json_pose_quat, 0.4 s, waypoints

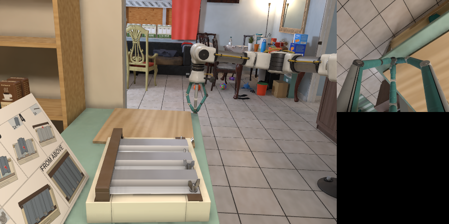R 648 -507 39, 0 0 -100, 82 57 0, 8, tips 0 -10 199, 9 6 199, -8 5 198. Base. Camera 517 854 483, 18 -93 -32, -98 -21 4
{"arm": {"position": [0.648, -0.507, 0.039], "rotation": [0.001, -0.464, -0.886, 0.002], "gripper": 0.008, "thumb": [0.000, -0.010, 0.199], "index": [0.009, 0.006, 0.199], "middle": [-0.008, 0.005, 0.198]}, "base": [0.000, 0.000, 0.000]}

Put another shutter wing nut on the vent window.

{"arm": {"position": [0.640, -0.384, 0.102], "rotation": [0.000, -0.137, -0.991, 0.001], "gripper": 0.000, "thumb": [0.000, 0.000, 0.195], "index": [-0.002, -0.004, 0.194], "middle": [0.002, -0.001, 0.194]}, "base": [0.000, 0.000, -0.001]}
